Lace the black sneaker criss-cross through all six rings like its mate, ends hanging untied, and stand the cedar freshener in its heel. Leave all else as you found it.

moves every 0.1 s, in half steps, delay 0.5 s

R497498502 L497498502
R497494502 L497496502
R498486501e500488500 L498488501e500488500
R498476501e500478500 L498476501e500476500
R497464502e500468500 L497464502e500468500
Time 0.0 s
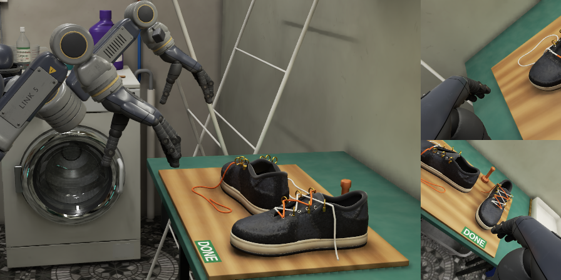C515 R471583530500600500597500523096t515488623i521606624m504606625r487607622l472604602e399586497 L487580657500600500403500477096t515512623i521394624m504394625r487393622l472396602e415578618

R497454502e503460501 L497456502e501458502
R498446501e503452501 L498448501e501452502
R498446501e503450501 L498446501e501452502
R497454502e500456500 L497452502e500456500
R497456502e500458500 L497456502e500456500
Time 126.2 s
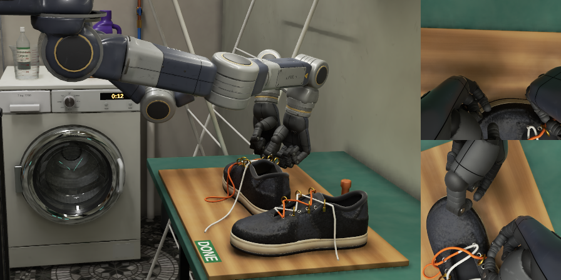C515 R537609613442570459544570556000t518538607i519551608m507545564r490543557l478542552e510550556 L532609635458557429455419463009t517470606i518436608m506457574r490460566l479461560e467583666

Ri501493496
hold
Rt500508496
hold
R499496498498502497500i501493495 L499496496
R502490499492504496500 L505488482497500492500
R505482497491504489500t500508495 L511482469497502485500
R507476493493504476500e510478479 L510482465496502483500
R510474486497506463500e515478450 L512482463495502484500
R510474479501506458500t499509495e513482436 L512480463495502484500
R510474475507504460500e511484433 L510480465496502483500
R510476475511504462500i497492494 L510482465495502482500
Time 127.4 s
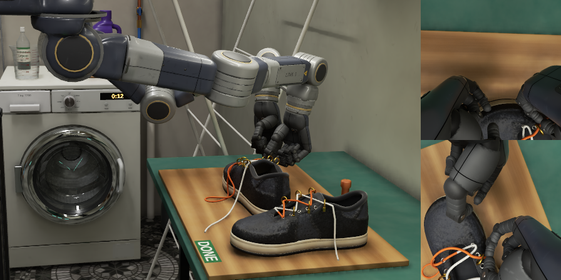C515 R538608613444570457549571552000t519539607i524550609m507545563r490543556l478542551e510549557 L534607632460558429450421464009t517470606i518436608m506457574r490460566l479461560e467583665

R510478475512504463500 L511482466495502484500
R508478473512502463500t499510495 L511482466495500484500
R508480473515502464500 L513482465496500483500
R507482471516502466500 L510482465496502483500
R507482471515504464500e489496440 L510480465495502484500
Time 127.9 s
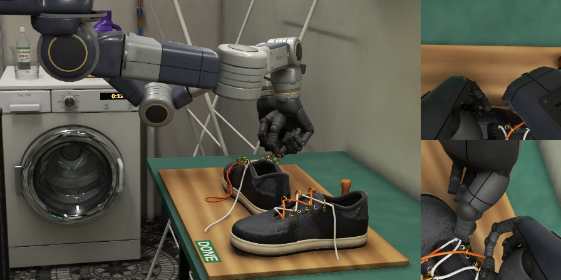C515 R543601607475589463575542551000t519539607i522551609m507545563r490543556l478542551e513543539 L538602621469560427436430469009t517470606i518436608m506457574r490460566l479461560e467585662

R507482471514506462500 L511482466495502484500
R508482473514506462500 L511482466496502483500
R508482473514506462500 L511482466496502483500
R506484477511506466500 L510484472496502486500
R502490489506502480500 L505490485
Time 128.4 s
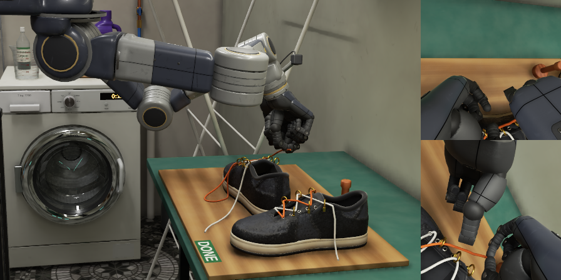C515 R547596600507597477586506551000t518539607i521551609m507545563r490543556l478542551e512542521 L543597611477561424426439473009t517470606i518436608m506457574r490460566l479461560e467587659

hold
hold
hold
hold
L493502483508504502500t500499500i500502500
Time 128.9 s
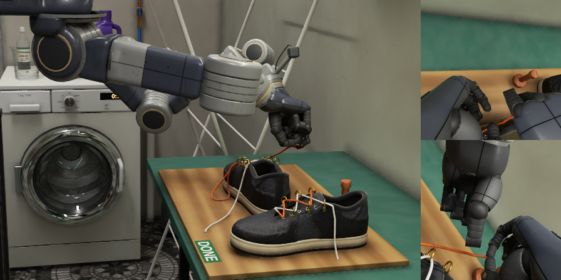C515 R550592595532594486585478547000t518539607i521551609m507545563r490543556l478542551e508545510 L546593604482562423419447476009t517470606i518436608m506457574r490460566l479461560e467587656

L492506469518506505500t500495500i500505500
L493508471515506505500
L495508482508504502500i500505500e511488498
L496506491i500505500
Lt500499500i501505500
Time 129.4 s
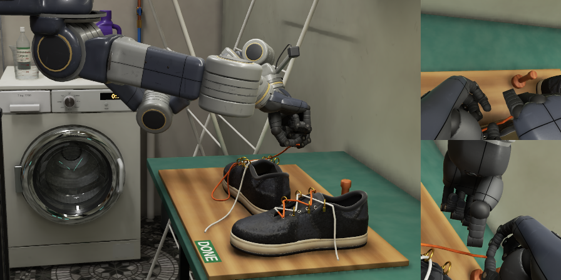C515 R550592595532593485585478547000t518539607i521551609m507545563r490543556l478542551e508545511 L545594603481563425419447475009t517470606i518436608m506457574r490460566l479461560e468587656

Lt500498500i501505500
Lt500497500i501505500
Lt500497500i500504500
Lt500497500i500505499
Lt500496500i500505498
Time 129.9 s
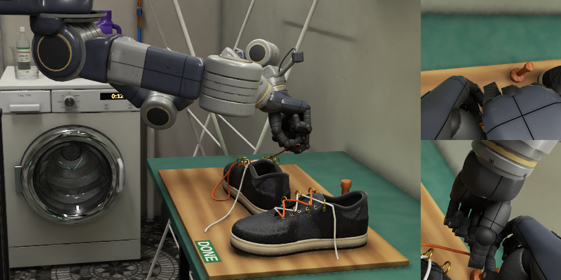C515 R550592595532593485585478547000t518539607i521551609m507545563r490543556l478542551e508545511 L545596599478568431420447474000t517465606i518443608m506457574r490460566l479461560e470584655

Lt500495500
Lt500495499i501504498
Lt501497498i501504497m500500499l500500499
Rt501508495i500493494m500499500 Lt501494496i502507495m500500497r500500497l500500498
Rt500501497i499500497m500499504r500498503l500500502 Lt501491494i502510493l501500497
Rt500493500i498509499m500500507r500498507l501497505 L498496501m500500497r500500497
Rt499491500i497512500m500499509r500498508l501498505 Lm500500497r500500497l501499497
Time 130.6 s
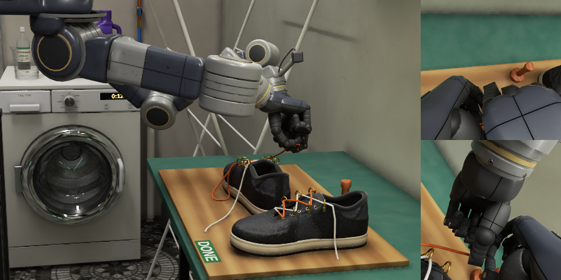C515 R550592595532593485585478547000t518539607i521551609m507545563r490543556l478542551e508545511 L545596599478568431420447474000t517461608i519448609m506457574r490460566l479461560e470584655

Rt499491501i497512501m500499507l500499503 Lm500500497r500500497
Ri498506500r500499503l500500502 L497500499m500500497r500500497l500500498
Rt500498500r500500502l500500502 Lm500500497r500500497l500500498
Lm500500497l500500498
R501490494l500500502 L488494508508506494500m500500497r500499498l500499498
R509474485e496482483 L472488519522516486500m500500497r500499498
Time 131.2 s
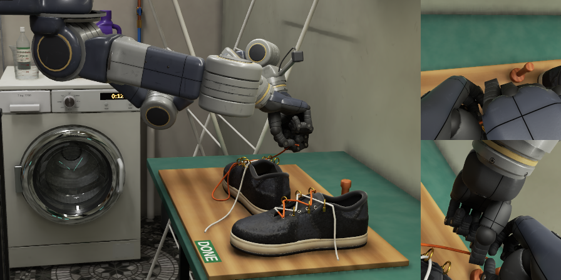C515 R550592595532593485585478547005t518533606i519561608m507544571r490541564l479539556e508545511 L545596599478568431420447474000t517461607i519449609m506457570r490460562l479461556e470584655

R495478484508506497500e495490484 L462482525530524480500m500499498l500499499
R460500493520516494500 L458482528533528478500r499499499l500499499
R433516501527522490500 L457488526536528479500m500499499
R424522505528524489500 L457498526536526479500r499499499l500499499
R422526506528524491500e493558519 L457508526533526478500r500498499
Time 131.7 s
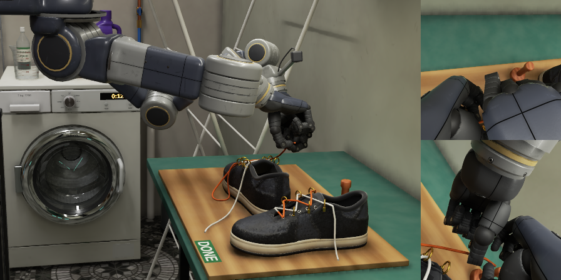C515 R551590593532593485585478547009t517529607i518564608m507543574r490541566l478539559e508543509 L542595601477575438415453474000t517461607i519449609m506456564r491460558l479460552e470584656

R422528506528524491500e493558526 L457518526533528478500
R422528506528524491500e489564534 L457526526533528478500
R421526507528524491500e486568540 L457530526533526478500
R440520506522518493500e487552535 L467522519525520483500
R473510503509508496500e494524516 L484510508513510494500
